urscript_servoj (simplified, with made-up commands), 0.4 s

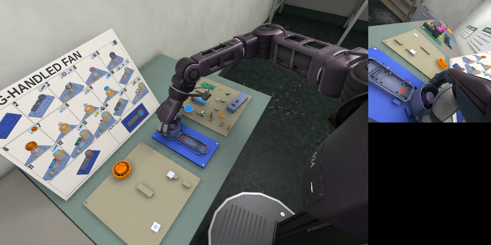R joints 73 48 -84 101 92 -50 -26, 486 -85 34, 2 0 -100, 29 96 1, 44, tips 12 8 104, 19 65 105, 4 64 104, -9 36 47, -18 35 43. Torso joints 597. Base. Camera 278 238 561, 27 -55 -79, -91 -42 -2
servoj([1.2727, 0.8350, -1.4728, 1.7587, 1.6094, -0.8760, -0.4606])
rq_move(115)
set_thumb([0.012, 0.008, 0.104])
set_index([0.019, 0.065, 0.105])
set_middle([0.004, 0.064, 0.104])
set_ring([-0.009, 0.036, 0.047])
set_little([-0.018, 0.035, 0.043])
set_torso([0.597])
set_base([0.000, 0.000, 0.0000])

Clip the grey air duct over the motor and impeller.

servoj([1.2439, 0.8254, -1.4864, 1.7300, 1.6047, -0.8641, -0.4845])
rq_move(163)
set_thumb([0.016, 0.044, 0.096])
set_index([0.018, 0.049, 0.101])
set_middle([0.004, 0.049, 0.100])
set_ring([-0.009, 0.035, 0.047])
set_torso([0.596])
set_base([0.000, 0.000, -0.0001])
